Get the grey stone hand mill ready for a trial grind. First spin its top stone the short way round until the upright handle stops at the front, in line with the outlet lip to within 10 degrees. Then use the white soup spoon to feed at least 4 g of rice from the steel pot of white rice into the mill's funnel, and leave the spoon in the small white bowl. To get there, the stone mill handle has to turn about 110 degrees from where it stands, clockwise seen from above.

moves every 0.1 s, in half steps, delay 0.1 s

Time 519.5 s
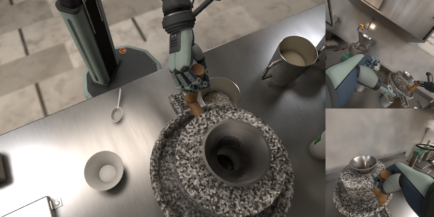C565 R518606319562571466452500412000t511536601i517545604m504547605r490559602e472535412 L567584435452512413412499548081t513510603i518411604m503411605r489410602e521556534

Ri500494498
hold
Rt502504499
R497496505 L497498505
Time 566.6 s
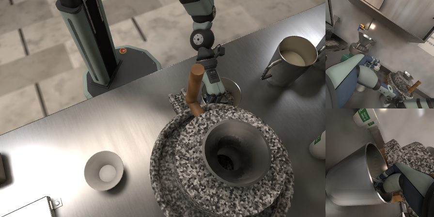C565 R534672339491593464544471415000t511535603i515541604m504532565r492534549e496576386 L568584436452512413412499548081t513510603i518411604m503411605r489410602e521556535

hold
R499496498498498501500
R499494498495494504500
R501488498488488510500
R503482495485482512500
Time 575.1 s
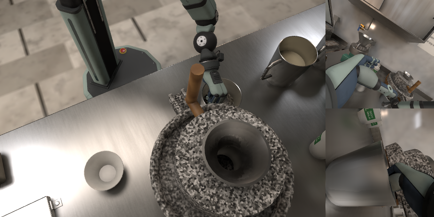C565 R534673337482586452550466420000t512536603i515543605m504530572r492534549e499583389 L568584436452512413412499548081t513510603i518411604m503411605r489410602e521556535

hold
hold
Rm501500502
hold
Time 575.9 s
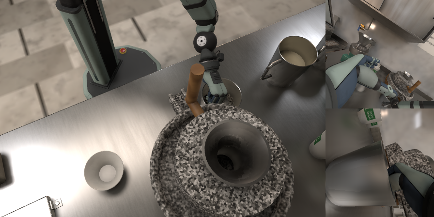C565 R534673337482586452550466420000t513536603i515543605m505530572r492534549e499583389 L568584436452512413412499548081t513510603i518411604m503411605r489410602e521556535

Rm499501503
hold
hold
hold
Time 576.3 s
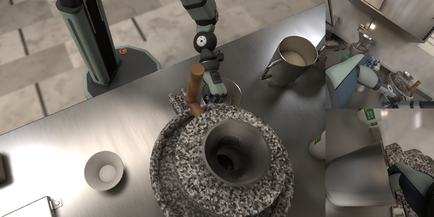C565 R534673337482586452550466420000t512536603i515543605m504530572r492534549e499583389 L568584436452512413412499548081t513510603i518411604m503411605r489410602e521556535

Rm501501503
hold
hold
hold
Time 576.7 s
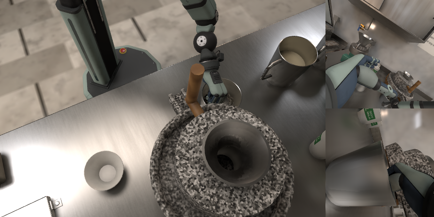C565 R534673337482586452550466420000t513536603i515543605m505530572r492534549e499583389 L568584436452512413412499548081t513510603i518411604m503411605r489410602e521556535

Rm501500503
hold
hold
hold
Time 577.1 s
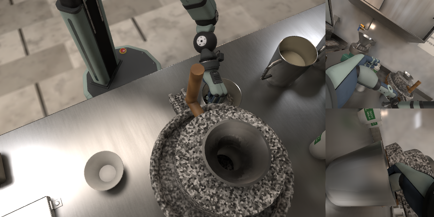C565 R534673337482586452550466420000t513536603i515543605m505530572r492534549e499583389 L568584436452512413412499548081t513510603i518411604m503411605r489410602e521556535

Rm500500503
hold
Rm499500503
hold
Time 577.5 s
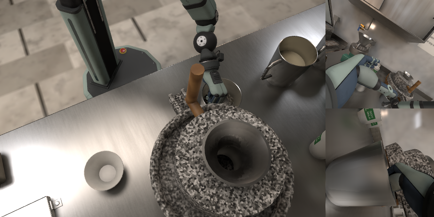C565 R534673337482586452550466420000t513536603i515543605m505530573r492534549e499583389 L568584436452512413412499548081t513510603i518411604m503411605r489410602e521556535

hold
hold
hold
Rm501500503
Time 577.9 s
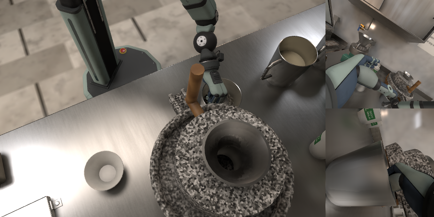C565 R534673337482586452550466420000t512536603i515543605m504530573r492534549e499583389 L568584436452512413412499548081t513510603i518411604m503411605r489410602e521556535

hold
hold
R498496499499498502500
R498492499495494505500m501501503
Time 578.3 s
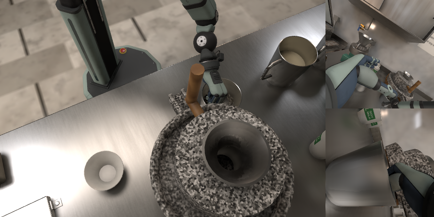C565 R534673337482586452550466420000t513536603i515543605m505530573r492534549e499583389 L568584436452512413412499548081t513510603i518411604m503411605r489410602e521556535

R499482496490490509500
R498476494486484516500
R498474492483480521500m500501503
R498474492483480521500m499501503
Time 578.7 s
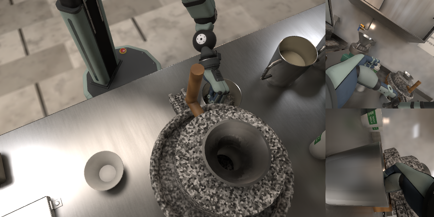C565 R535669336479579443561465429000t514536603i515544605m505530573r492534549e500582391 L568584436452512413412499548081t513510603i518411604m503411605r489410602e521556535

R498476492483480521500
R498480492481480522500m499500503
R498480492481480520500m499500502
R496482493483480519500m500499502
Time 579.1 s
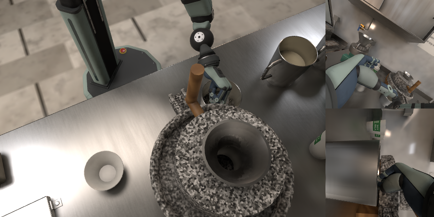C565 R535664333477567429577468445000t513537603i515544605m504530573r492534549e500581395 L568584436452512413412499548081t513510603i518411604m503411605r489410602e521556535

R496486495488486516500
R497492497492492508500
R498496499497496503500m501499502
hold
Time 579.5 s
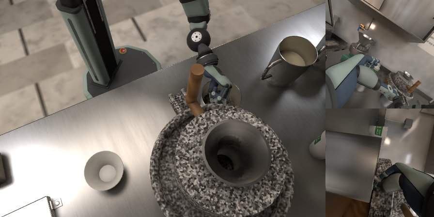C565 R534661332478558422585471455000t513537602i515544605m504529574r492534549e501581398 L568584436452512413412499548081t513510603i518411604m503411605r489410602e521556535

hold
Rm501499501
Rm501498495
hold
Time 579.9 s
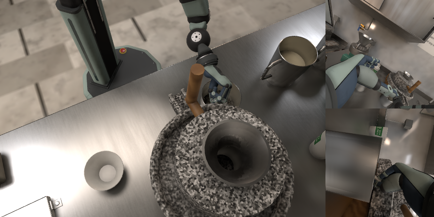C565 R534661332478558421585471455000t514536603i515544605m505529574r492534549e501581398 L568584436452512413412499548081t513510603i518411604m503411605r489410602e521556535

hold
hold
hold
hold
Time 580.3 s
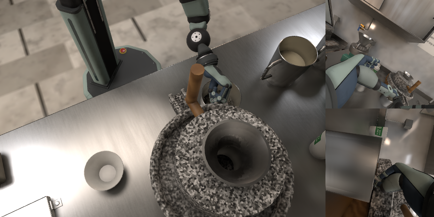C565 R534661332478558422585471455000t514537602i515544605m505529572r492534549e501581398 L568584436452512413412499548081t513510603i518411604m503411605r489410602e521556535

hold
hold
hold
Rm500498495
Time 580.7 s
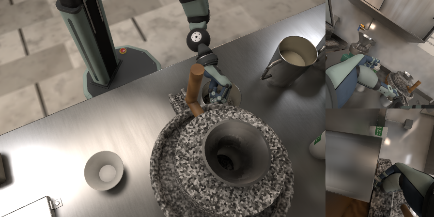C565 R534661332478558422585471455000t514537602i515544605m505529572r492534549e501581398 L568584436452512413412499548081t513510603i518411604m503411605r489410602e521556535

hold
hold
hold
hold
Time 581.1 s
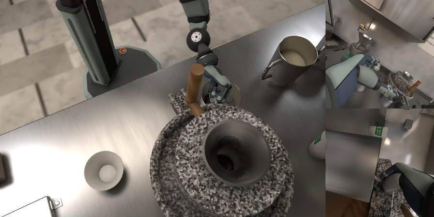C565 R534661332478558422585471455000t514537602i515544605m505528570r492534549e501581398 L568584436452512413412499548081t513510603i518411604m503411605r489410602e521556535

hold
Rm500499497
hold
hold
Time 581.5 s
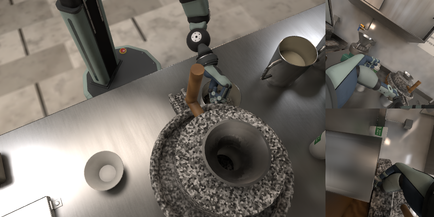C565 R534661332478558422585471455000t513537602i515544605m505528570r492534549e501581398 L568584436452512413412499548081t513510603i518411604m503411605r489410602e521556535

hold
R498498499499498504500
R498498501498496509500m500499498
R501496502495494518500
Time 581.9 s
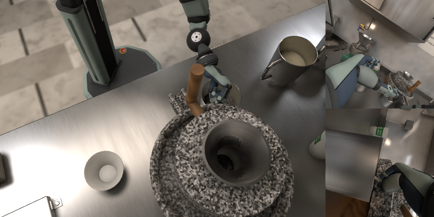C565 R534661332478557421586473456000t513537602i515544605m504528569r492534549e501581398 L568584436452512413412499548081t513510603i518411604m503411605r489410602e521556535

R501494502490492525500e501502504
R501496502491490529500e500502492
R500496500491490529500
R500496500493492521500m500499496
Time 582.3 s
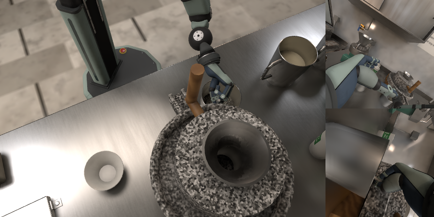C565 R535660332473547416592488464000t513537602i515544605m504528568r492534549e501581398 L568584436452512413412499548081t513510603i518411604m503411605r489410602e521556534

R498498501497496511500m500499495
R498498501499498504500
hold
hold
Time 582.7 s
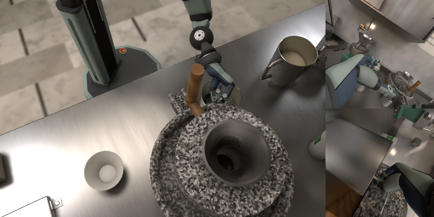C565 R535660333472543414594495467000t513537602i515544605m504528565r492534549e501581399 L568584436452512413412499548081t513510603i518411604m503411605r489410602e521556535

hold
hold
hold
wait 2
R499500502
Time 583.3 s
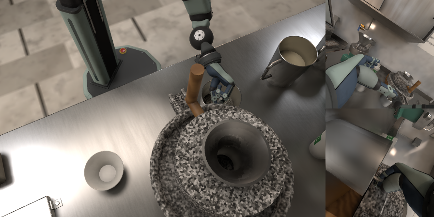C565 R535660333472543414594495467000t513537602i515544605m504527564r492534549e501580399 L568584436452512413412499548081t513510603i518411604m503411605r489410602e521556535

R502504506502502501500
R505506509505502503500
R505508511506502500500
R505508509507502496500
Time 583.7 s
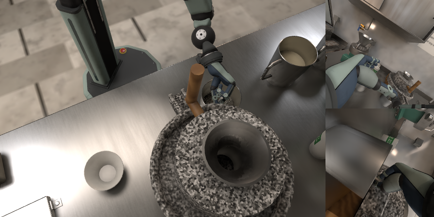C565 R536661334471544415594497466000t513537602i515544605m504527564r492534549e501581400 L568584436452512413412499548081t513510603i518411604m503411605r489410602e521556535

R504512507509504493500
R504512505510504491500
R503512503513502488500
R502512501517502487500
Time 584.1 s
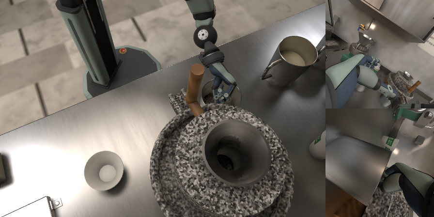C565 R538664336471552419593494463000t513537602i515544605m504528564r492534549e501581399 L568584436452512413412499548081t513510603i518411604m503411605r489410602e521556535

R500512500520502484500m500499498
R496510499522502482500
R495506497517500485500
R498504499508500492500
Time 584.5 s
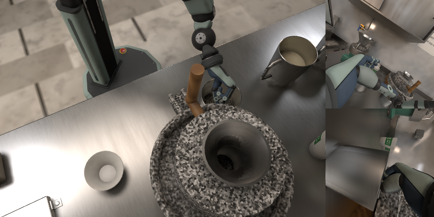C565 R538667336477566429591489460000t512537602i515544605m504527564r492534549e499577393 L568584436452512413412499548081t513510603i518411604m503411605r489410602e521556535

R498502501503500497500
hold
hold
hold
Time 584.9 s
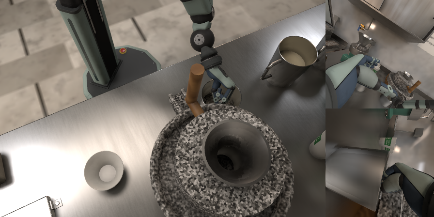C565 R538667336479568430591488460000t512537602i515544605m504527564r492534549e498576392 L568584436452512413412499548081t513510603i518411604m503411605r489410602e521556534

hold
hold
hold
hold
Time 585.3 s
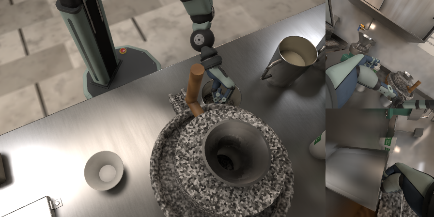C565 R538667336478568430591488460000t512537602i515544605m504527564r492534549e498576392 L568584436452512413412499548081t513510603i518411604m503411605r489410602e521556534

hold
hold
hold
hold
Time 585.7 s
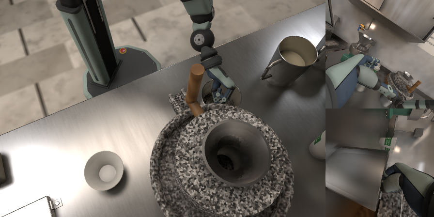C565 R538667336478568430591488460000t512537602i515544605m504527564r492534549e498576392 L568584436452512413412499548081t513510603i518411604m503411605r489410602e521556535

hold
hold
hold
Rm500500499
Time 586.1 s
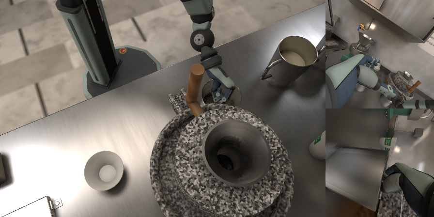C565 R538667336478568430591488460000t512537602i515544605m504527564r492534549e498576392 L568584436452512413412499548081t513510603i518411604m503411605r489410602e521556535

hold
hold
hold
hold
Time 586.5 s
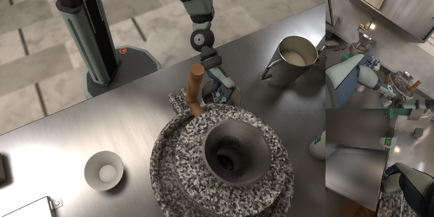C565 R538667336478568430591488460000t512537602i515544605m504527564r492534549e498576392 L568584436452512413412499548081t513510603i518411604m503411605r489410602e521556535

hold
hold
Rm500499500
hold
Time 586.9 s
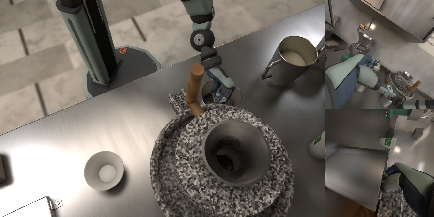C565 R538667336478568430591488460000t512537602i515544605m504528564r492534549e498576392 L568584436452512413412499548081t513510603i518411604m503411605r489410602e521556535

hold
hold
hold
hold
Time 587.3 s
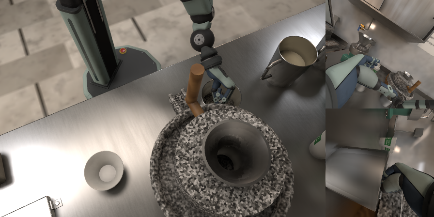C565 R538667336478568430591488460000t512537602i515544605m504527564r492534549e498576392 L568584436452512413412499548081t513510603i518411604m503411605r489410602e521556535

hold
hold
hold
hold
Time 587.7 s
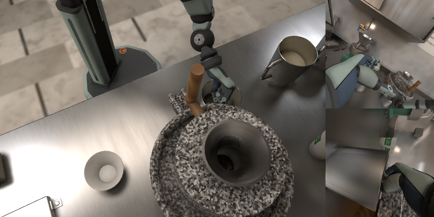C565 R538667336478568430591488460000t512537602i515544605m504527564r492534549e498576392 L568584436452512413412499548081t513510603i518411604m503411605r489410602e521556535

hold
hold
hold
hold
